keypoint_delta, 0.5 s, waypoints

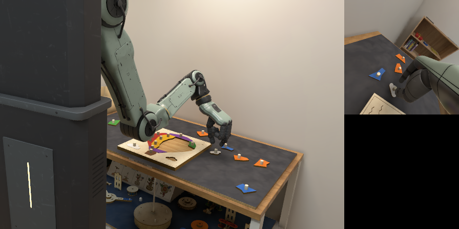R 221 513 1223, 0 100 0, 85 0 -53, 8, tips 19 37 148, 21 76 150, 8 53 90, -13 49 79. Base. Camera 579, 2 32 95, 100 -8 0

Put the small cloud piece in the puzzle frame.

R500530500496499502504499498t500500500i500499500m500500500r500500500
